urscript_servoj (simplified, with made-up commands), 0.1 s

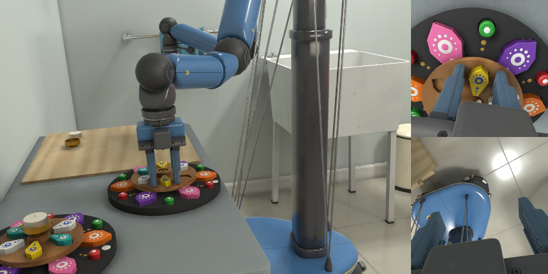R joints 20 -7 120 0 -114 -10, 362 -318 879, 0 0 -100, -17 -99 0, 94. L joints 58 24 76 0 -100 40, 347 637 850, 0 0 -100, 99 14 0, 38. Torso joints 710. Base. Camera 267 1516 1207, -1 -95 -30, -100 3 -6
right: servoj([0.3472, -0.1162, 2.0971, -0.0015, -1.9826, -0.1778])
right: rq_move(0)
left: servoj([1.0078, 0.4163, 1.3208, 0.0023, -1.7411, 0.7031])
left: rq_move(153)
set_torso([0.710])
set_base([0.000, 0.000, 0.0000])

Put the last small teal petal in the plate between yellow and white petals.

left: servoj([1.0076, 0.4189, 1.3567, 0.0024, -1.7793, 0.7034])
set_base([0.000, 0.000, 0.0002])
